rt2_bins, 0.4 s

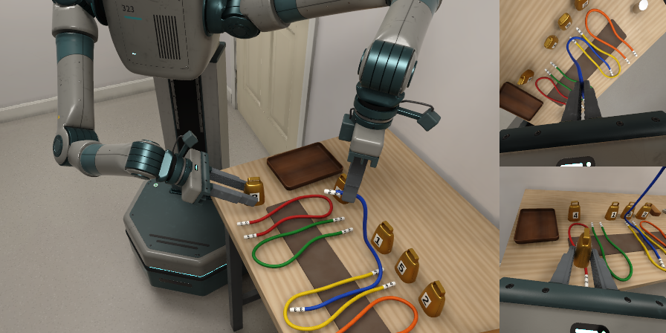R 463 346 84, -27 82 -50, 95 32 0, 33. L 558 558 232, 6 -5 -100, 100 -8 6, 6. Camera 1146 491 814, -72 -15 -68, -21 98 0

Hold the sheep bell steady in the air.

0 153 144 132 129 127 123 208 131 125 149 126 121 72 255
